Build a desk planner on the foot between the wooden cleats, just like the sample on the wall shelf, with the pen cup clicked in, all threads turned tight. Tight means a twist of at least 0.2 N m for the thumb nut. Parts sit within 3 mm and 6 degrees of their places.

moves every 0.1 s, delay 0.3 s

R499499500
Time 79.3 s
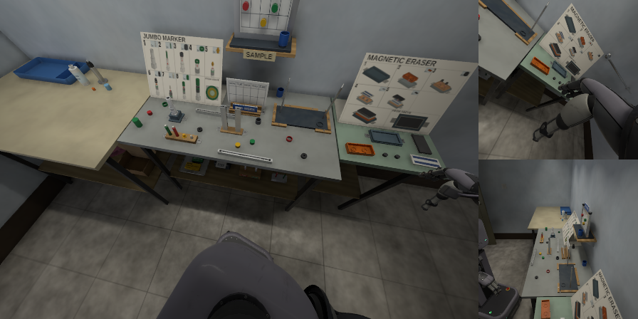C559 R622601285500600500549500587081t513490603i518589604m503590605r489590602e601567191 E529559

hold
Ri501500500r500491501
Rm501500500r500464495
Ri502500500m502500500r502447473
Rr502457456
Rr502481464
Rr501496482
Rr500499494
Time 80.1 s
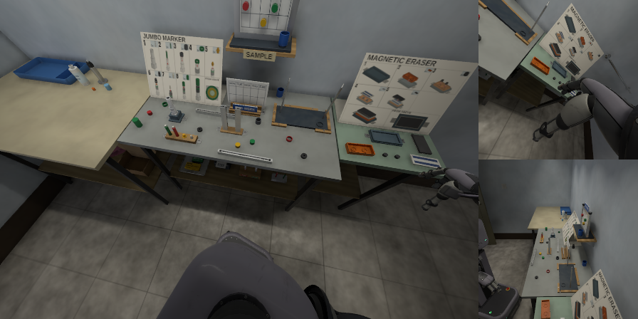C559 R622601285500600500549500587081t513490603i519589604m505590605r490543587e601567191 E529559

Rr500500495
R500499501
R505497504502502498500
R513494509506505496500
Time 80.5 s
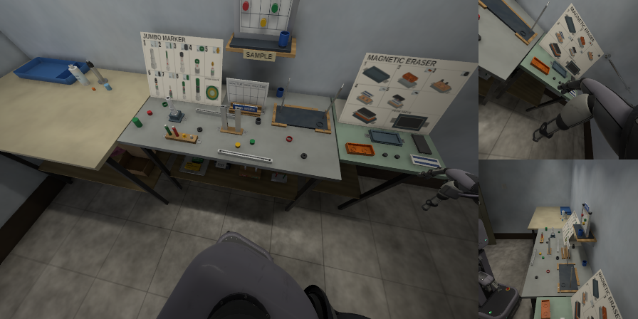C559 R622601285500600500549500587081t513489603i520589604m505590605r492533559e601567191 E529559

R523488514510508493500
R533482519515511490500
R542474524520513487500
R548466528525513484500
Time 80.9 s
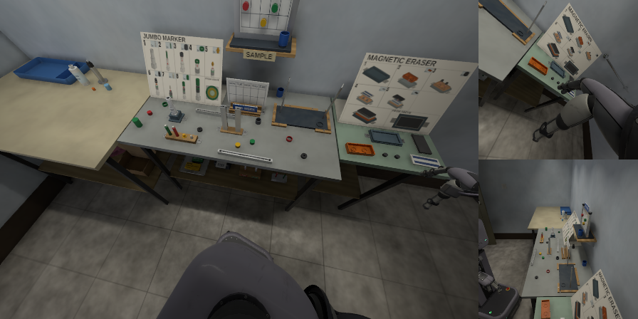C559 R625600287502600504552496586081t513489603i520589604m505590605r491534556e601566191 E529559

R550457531529510482500
R547449533531506480500
R540444534532500479500
R530443535531493479500
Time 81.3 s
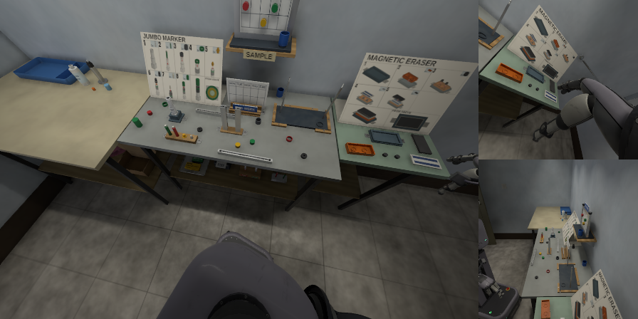C559 R637593294516596521560474576081t513489603i520589604m505590605r491534556e601564193 E529559

R516448535527485480500
R503458534520478482500e503493518
R491472532512473485500e502491519
R482490528502470490500e502491520
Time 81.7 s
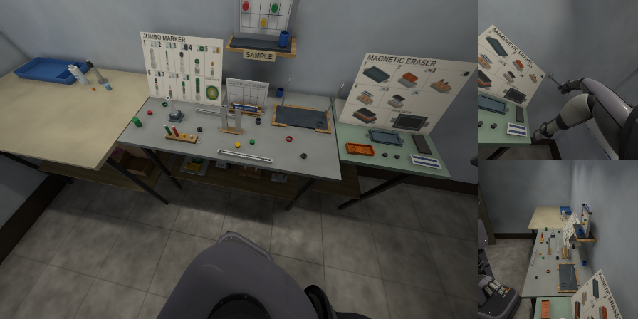C559 R653575306537577552552437558081t513489603i520589604m505590605r491534556e603561198 E529559

R477510522491469495500e502493521
R478528513481471499500e502495521
R483541503473476502500e501494521
R490549493467482505500e501496521
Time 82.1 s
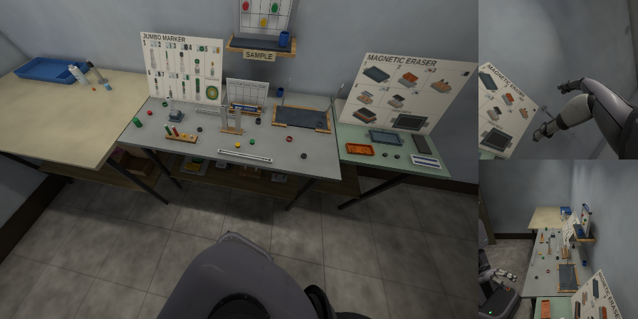C559 R651564318529560574520420557081t513489603i520589604m505590605r491534556e604557206 E529559

R497552484463489506500e500496520
R503551477462496507500e501498520
R508546472463501506500e500498518
R511539470466505505500e499498515
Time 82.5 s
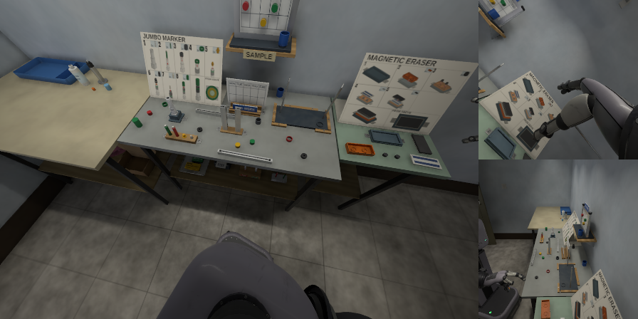C559 R646578319508581558503441581081t513489603i520589604m505590605r491534556e604556213 E529559

R512530470470508504500e499498513
R510522474476508503500e499499510
R508515480482507502500e500500509
R505508487489505501500
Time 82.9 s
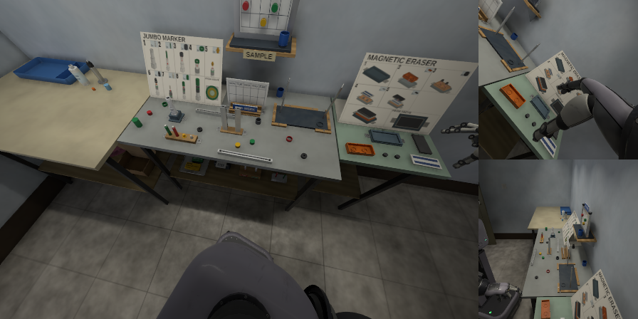C559 R648594309501598521506479598081t513489603i520589604m505590605r491534556e604555218 E529559

hold
R500501497
hold
hold
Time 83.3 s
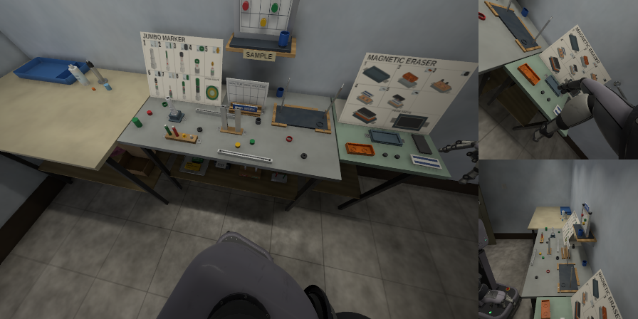C559 R651599302500600501514499599081t513489603i520589604m505590605r491534556e604555220 E529559

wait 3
R498498500
R497498500
hold
hold
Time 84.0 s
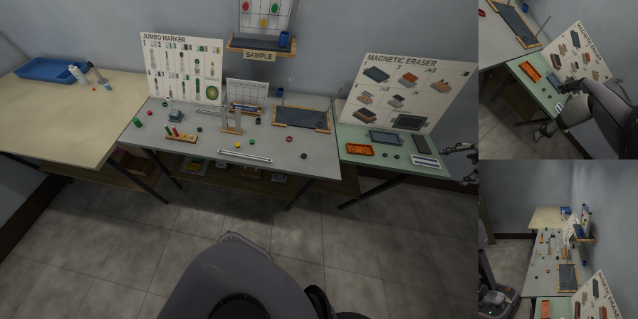C559 R651600301500600501515500599081t513489603i520589604m505590605r491534556e604555220 E529559

hold
B500500501
B503497507
B507493517
B513489528
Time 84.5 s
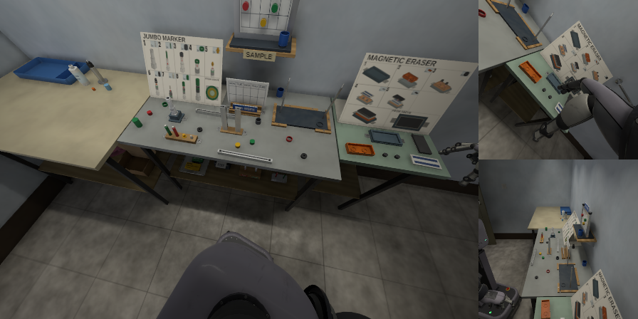C559 R651600301500600501515500599081t513489603i520589604m505590605r491534556e604555220 E529559

B518485539
R500500502 B522481549
B525478557
B529476564
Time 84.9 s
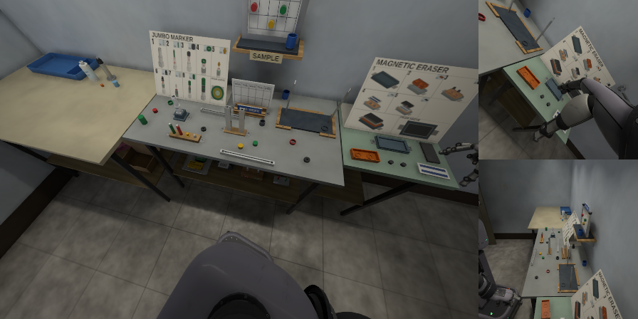C559 R651599301500600501515499599081t513489603i520589604m505590605r491534556e604555220 E529559

B532474570
B534472575
B535471577
B536471578
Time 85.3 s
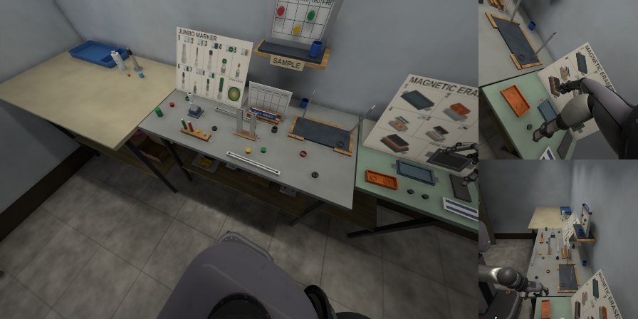C559 R651599301500600501515499599081t513489603i520589604m505590605r491534556e604555220 E529559

B535472577
B534473574
B532474570
B529476564
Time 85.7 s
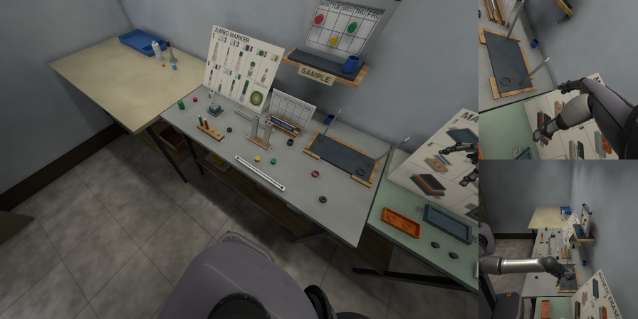C559 R651599302500600501515499599081t513489603i520589604m505590605r491534556e601555216 E529559

B525478557
B521482548
B517485538
B512489527
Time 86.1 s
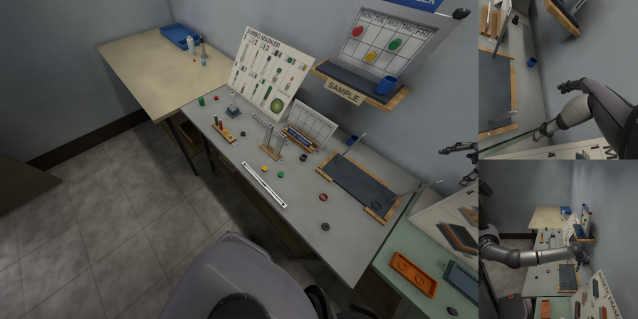C559 R650600301500600500515500599081t513489603i520589604m505590605r491534556e603555219 E529559

B507494516
hold
hold
hold
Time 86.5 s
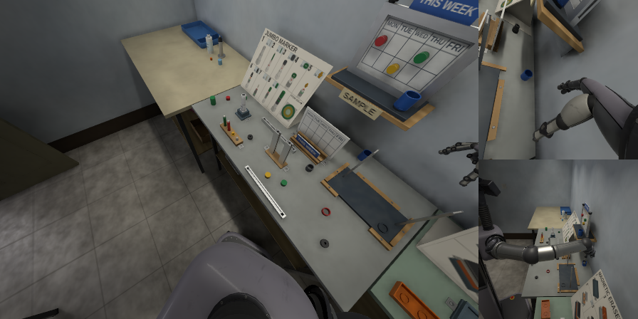C559 R650600301500600500515500599081t513489603i520589604m505590605r491534556e603555219 E529559

hold
hold
hold
hold
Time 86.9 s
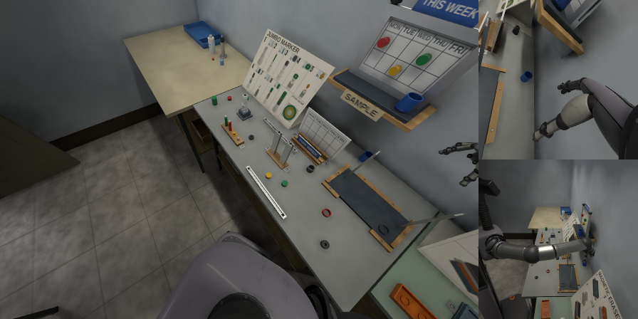C559 R651599301500600501515499599081t513489603i520589604m505590605r491534556e604555220 E529559

hold
E488500
E462500
E429500
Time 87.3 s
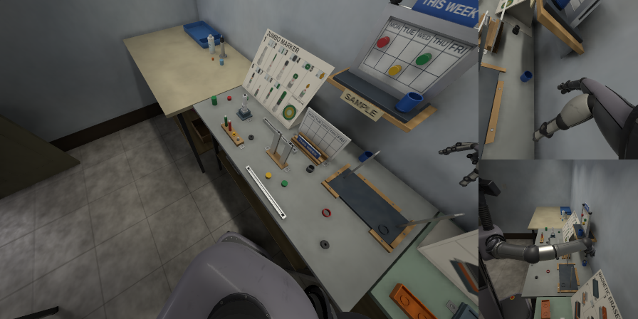C559 R651599301500600501515500599081t513489603i520589604m505590605r491534556e604555220 E529559

E400500
E384500
E386500
E406500
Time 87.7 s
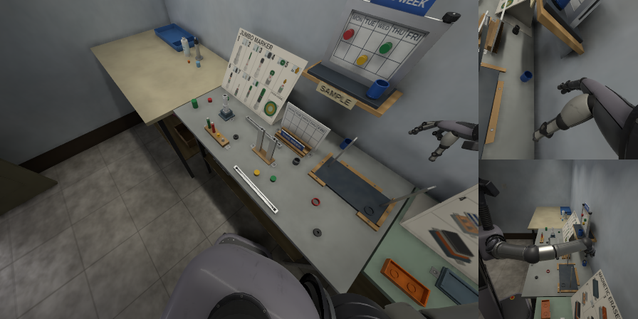C559 R629599336500600500490500600081t513489603i520589604m505590605r491534556e603555245 E515559

E440500
hold
hold
hold
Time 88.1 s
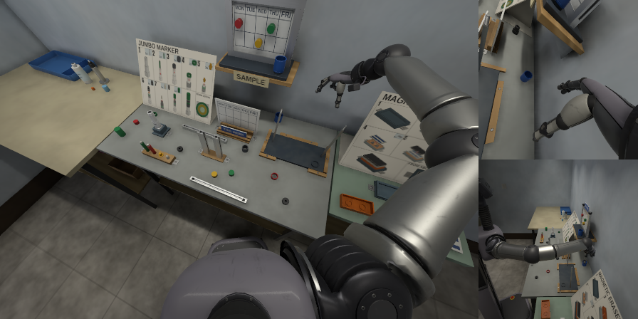C559 R573599381499600500450500586081t513489603i520589604m505590605r491534556e588555288 E490559

hold
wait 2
R495504500t500503501i500495501m500497500
R489511501t500511501i500486501m500488500
R480522504t500512501i500486501m500488500
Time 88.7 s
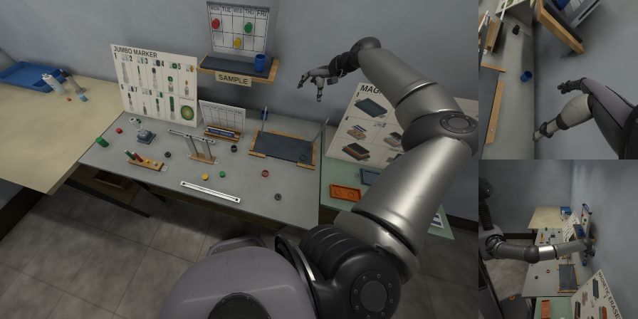C559 R567599384499600500446500584081t513489603i520589604m505590605r491534556e586555291 E488559

R472532507500499500500t500513500i500490500m500488500
R466540511t500504500i500496500m500495500
R463544515t500504500m500496500
R462546520t500508500i500496500m500496500r500500499
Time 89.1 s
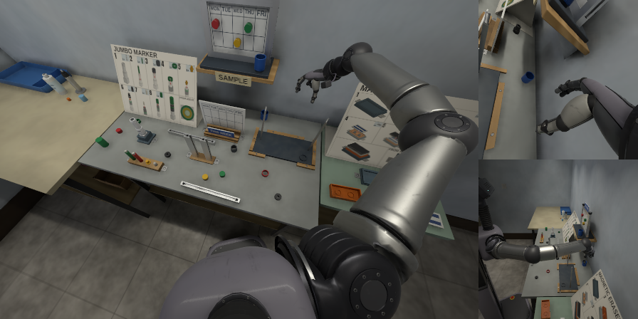C559 R562605385500600500446500584061t513502605i520574606m505577605r491534556e584556293 E488559

R462546522t500502500i500500499m500498500r500501500
R463544523500499499500t500509500i500496500m500495500r500500499
R466541522t500498500i500502500m500501500r500500501
R473532517t500497500m500501500
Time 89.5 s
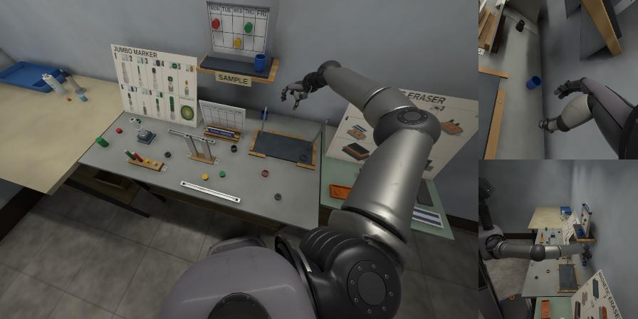C559 R550621391499600500446500584051t513508605i520571605m505572605r491534555e576561301 E488559

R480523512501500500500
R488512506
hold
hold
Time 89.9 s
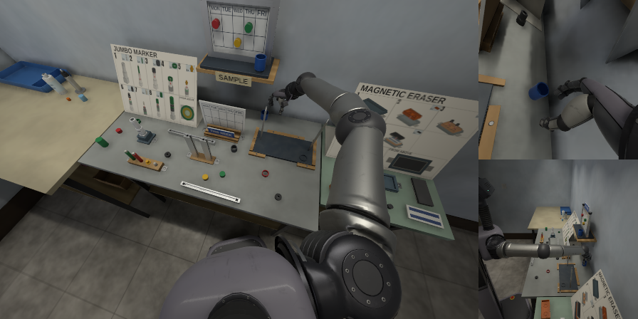C559 R542632397500600499445501583052t513508605i520572605m505572605r491534556e566568307 E488559

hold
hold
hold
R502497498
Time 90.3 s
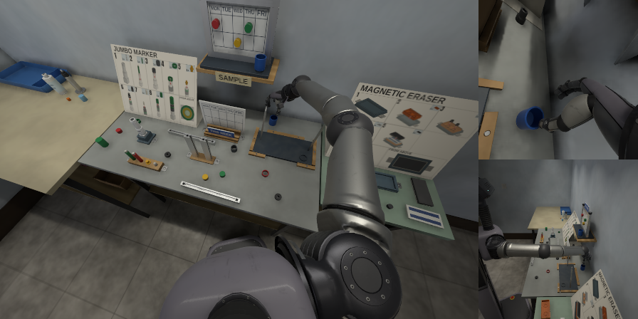C559 R540634399500600500445500583054t513506605i520572605m505572605r491534556e562571309 E488559

R504495498
R507493497
R509491496
R509490496
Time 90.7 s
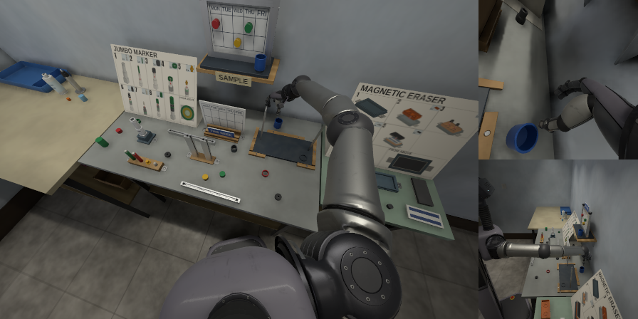C559 R540634398500600500445500583054t513506605i520572605m505572605r491534556e562571309 E488559

R507491497
R504494498
hold
hold
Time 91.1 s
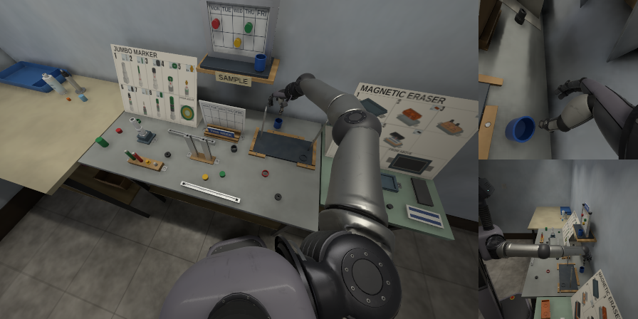C559 R543631398500600500445500583054t513506605i520572605m505572605r491534556e565569308 E488559

hold
R504498495500502500500
R509498490500505500500
R517498483500510500500e527486485
R522498478500513500500e532483480
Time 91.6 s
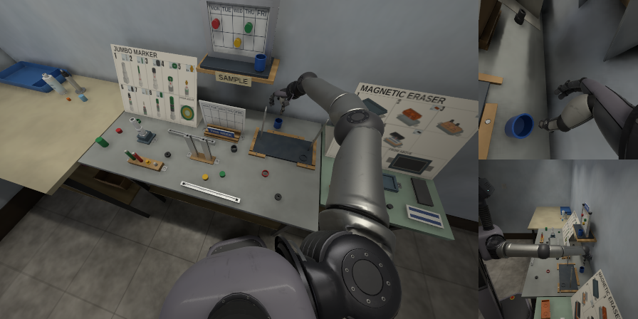C559 R544630398500600500445500584054t513506605i520572605m505572605r491534556e566568307 E488559

R521499478500512500500
R516499482500509500500
R509500488
hold
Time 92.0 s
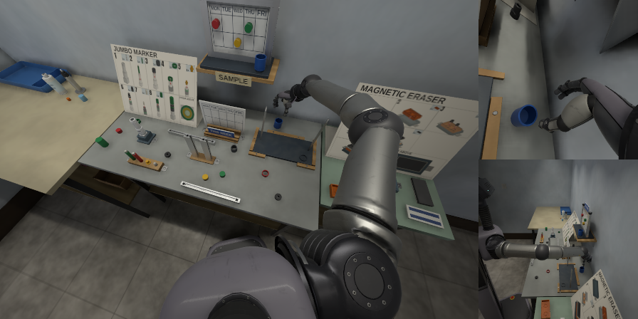C559 R550630392500600500455500589054t513506605i520572605m505572605r491534556e575563302 E488559

hold
hold
hold
R496504498
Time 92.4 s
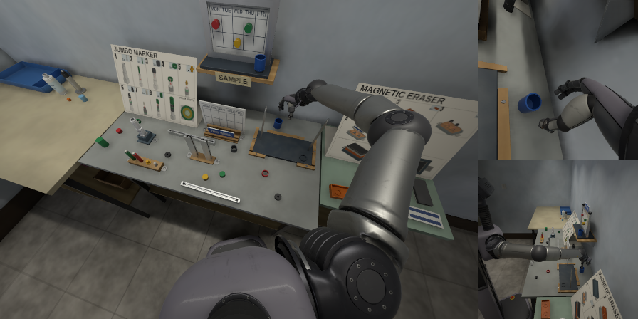C559 R553631389500600500460500592054t513506605i520572605m505572605r491534556e578562300 E488559

R493509496
R488518494
R486522493t500504500i500496500m500496500
R487524494t500503500i500498500m500498500r500500499
R490523495t500506500i500497500m500497500r500500497
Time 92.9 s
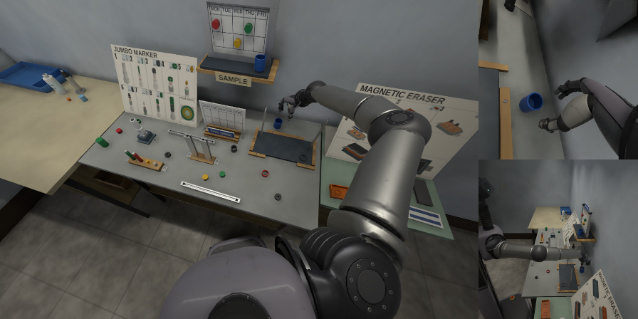C559 R552633388500600500460500592054t513506605i520572605m505572605r491534556e577562300 E488559

R493518496i500495500m500495500r500500499
R496513497t500504500r500500501
R497507498t500504500i500495500m500495500
R498503499t500504500i500495500m500495500
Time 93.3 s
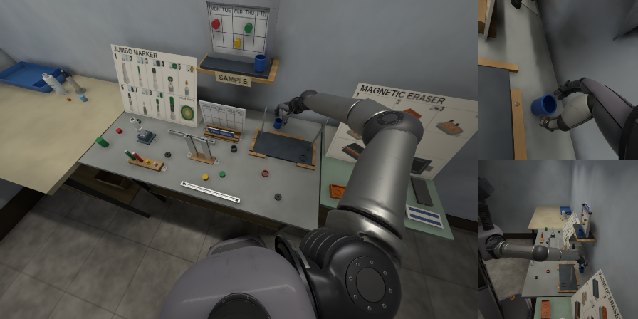C559 R548641387500600500460500592047t513510605i520570605m505569605r491534554e575564302 E488559

Rt500504500i500495500m500495500
Rt500504500i500495500m500495500
Rt500499500i500495500m500499500
Rt500504499i500499499m500498499r500500499
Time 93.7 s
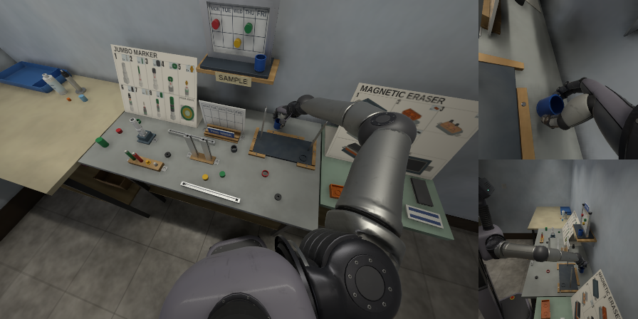C559 R547643386500600500460500592035t513515605i520563605m505563605r491534556e575565302 E488559

Rt500509498i500498499m500497498r500500498
Rt500509498i500499499m500498499r500500497
Rt500506499
Ri499497500m500497500r500500498
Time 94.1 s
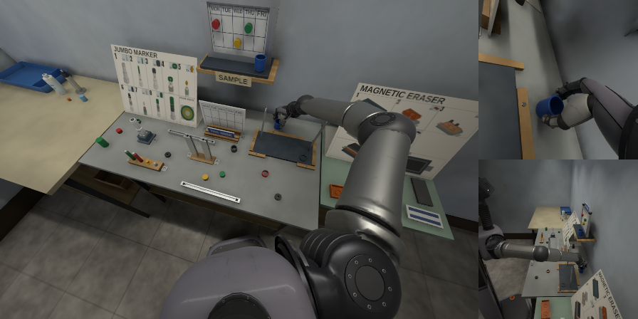C559 R547644386500600500460500592033t513516604i520561605m505561605r491534555e575565302 E488559

Rr500500498
Rm500496499
R500497499r500501498
R500495499
R500491499t501506499
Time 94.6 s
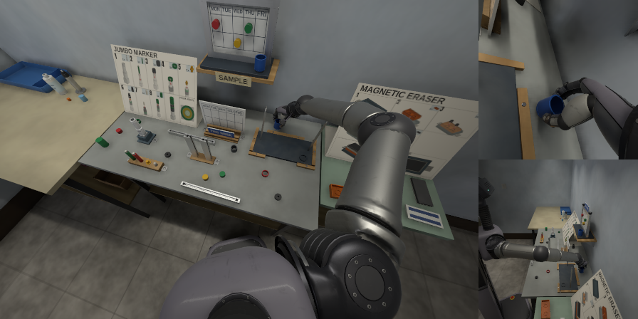C559 R547643386500600500460500592033t513516604i520561605m505562605r491534551e575565302 E488559

R499487499
R499481494500499500500r500500499
R499476486500497500500
R499471473500495500500i500496499
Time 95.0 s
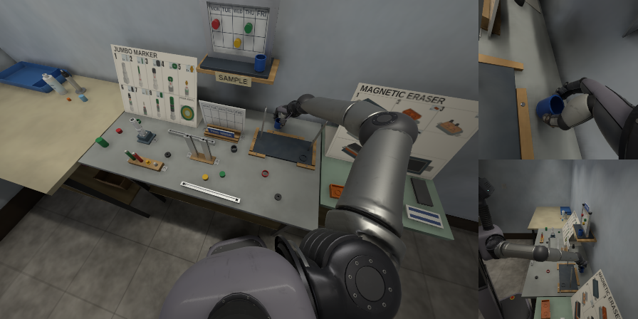C559 R547641386500600500460500592033t513516604i520561605m505561605r491535550e575564302 E488559

R499467460500492500500e532480468
R500467449500489500500t500507499m500496499r500501499
R502470442500487500500
R505479437500486500500
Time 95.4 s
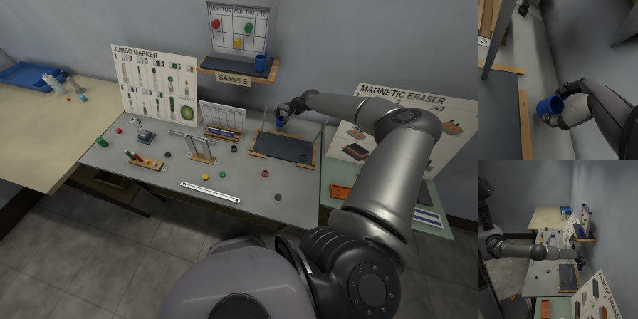C559 R547634381500600500457500590032t513516604i520561605m505561605r491535549e579559298 E488559

R509490434499485500500
R516500436499486500500
R524507442499487500500
R533512452499490500500e521579439
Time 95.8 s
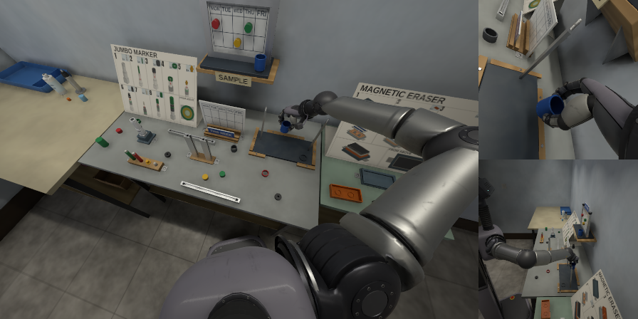C559 R549625363500600501444500583032t513516604i520561605m505561605r491536548e592556284 E488559

R542516462499493500500e509574445
R544517472499496500500
R538514479499497500500
R526510487
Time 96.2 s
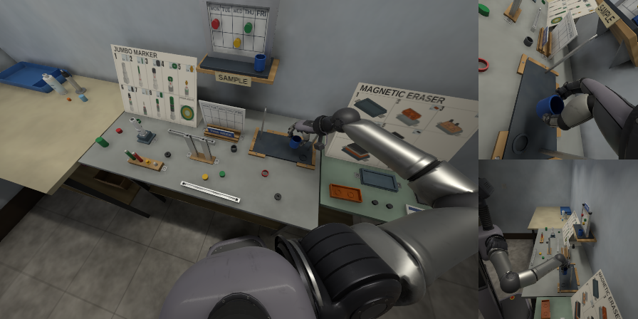C559 R559628344500600501433499574032t513516604i520561605m505561605r491536548e604581259 E488559

R514505493
hold
hold
R500500500500500499500
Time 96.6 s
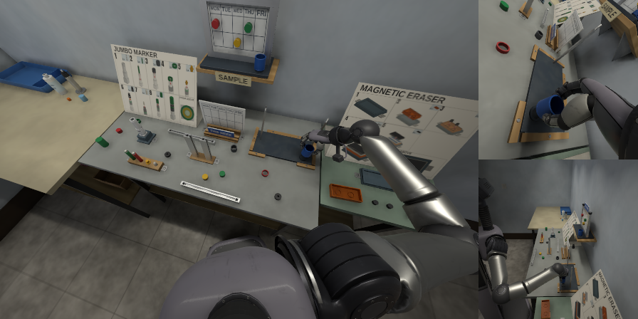C559 R569632338499600500431499573032t513516604i520561605m505561605r491536548e603590251 E488559

hold
hold
hold
hold
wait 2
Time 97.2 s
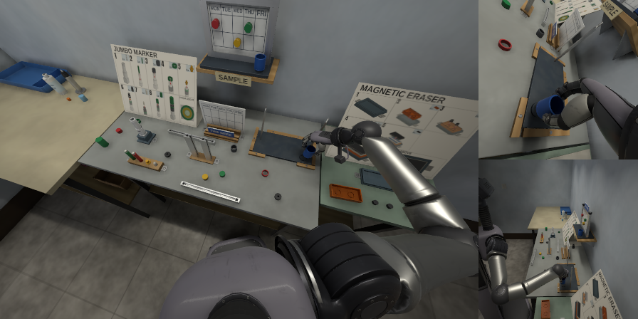C559 R570632338500600500431500573032t513516604i520561605m505561605r491536548e604590251 E488559

hold
R499503502
R498506503
R497511504
R497515505
R497515504
R498514503
R498511501
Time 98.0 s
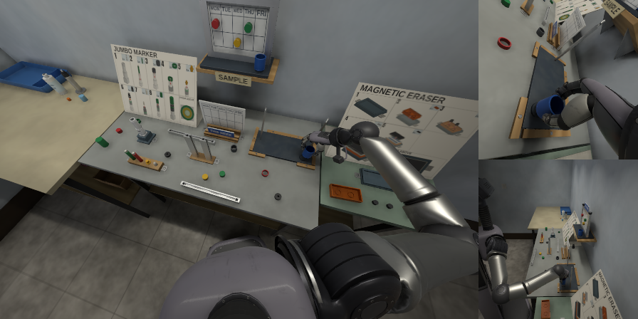C559 R570634339500600500431500572032t513516604i520561605m505561605r491536548e604589252 E488559

R499507500
R499504500
hold
R499500500
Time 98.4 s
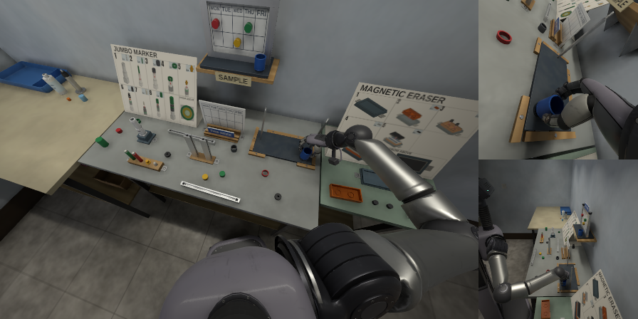C559 R569639340500600500431500573032t513516604i520561605m505561605r491536548e604588253 E488559

hold
hold
R499501500t501513498i499494499m500494499
R499503500t502521495i499490498m500490497
R499506500t502523494i498489498m500489497
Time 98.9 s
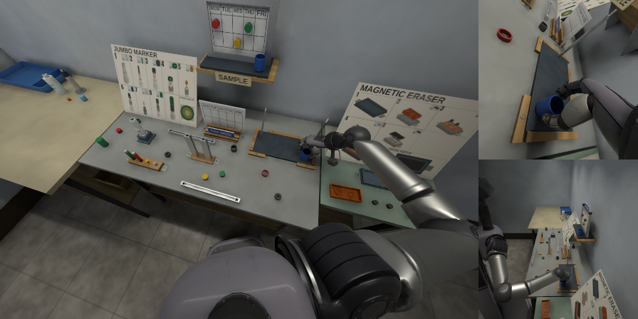C559 R569640340500600500431500573032t513516604i520561605m505561605r491536548e604588253 E488559

R499509500t502524494r500500499
R499510499
R500511499e499504500
R500511500e499505499
